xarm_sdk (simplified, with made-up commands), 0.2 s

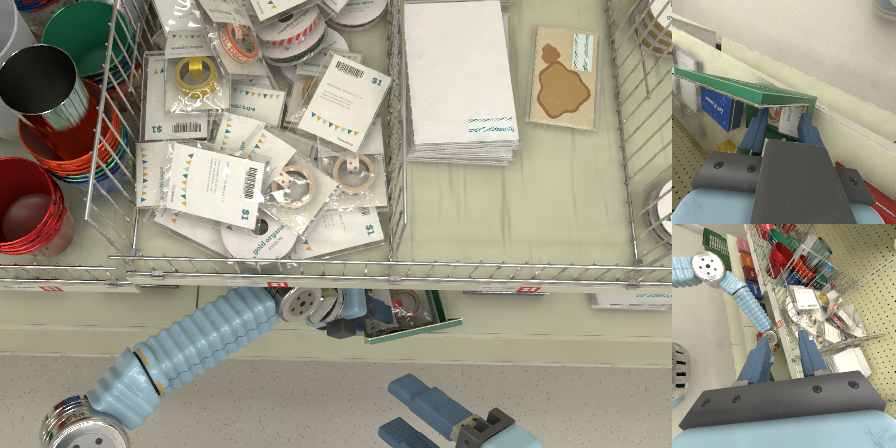R 406 -150 1078, 56 67 -49, 73 -13 67, 40. L 577 -145 605, -2 -56 -83, -14 82 -55, 44. Camera 371 -88 1733, 31 0 -95, 2 -100 0
right.set_servo_cartesian([406.4, -149.5, 1077.6, 126.0, -34.3, 117.5])
right.set_gripper_position(359)
left.set_servo_cartesian([577.0, -144.9, 605.5, -146.6, -5.7, -173.8])
left.set_gripper_position(397)

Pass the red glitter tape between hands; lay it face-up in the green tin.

right.set_servo_cartesian([406.5, -149.8, 1077.5, 125.9, -34.2, 117.6])
left.set_servo_cartesian([574.6, -137.0, 608.5, -144.7, -6.0, -174.0])
